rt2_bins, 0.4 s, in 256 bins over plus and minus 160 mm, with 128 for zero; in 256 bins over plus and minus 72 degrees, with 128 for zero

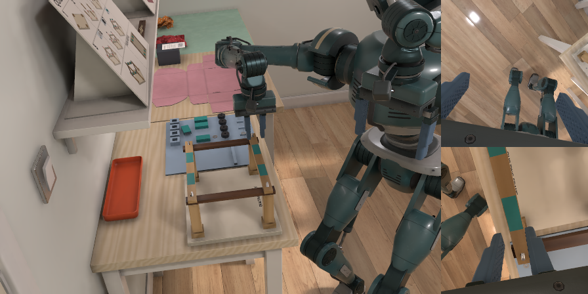R 360 -231 184, 1 0 -100, 82 -57 0, 28. L 450 214 398, 0 0 -100, 0 -100 0, 110. Base. Camera 1086 547 840, -51 -66 -55, -76 65 -8

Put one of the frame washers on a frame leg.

0 87 72 119 128 128 128 191 128 128 128 128 128 128 0 128 128 128
